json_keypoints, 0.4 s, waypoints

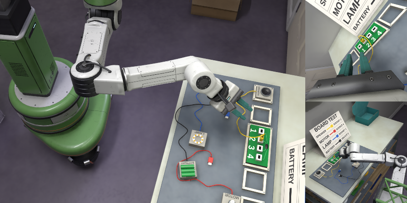R 868 -352 139, 74 -5 -68, -52 -67 -52, 25. Camera 652 -948 1075, -8 54 -84, 99 13 -2
{"arm": {"points": [779.4, -345.9, 220.4, 879.3, -336.5, 151.0, 855.9, -366.7, 127.6]}}

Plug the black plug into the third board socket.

{"arm": {"points": [761.6, -322.5, 221.0, 863.4, -322.9, 152.8, 827.9, -321.6, 118.0]}}
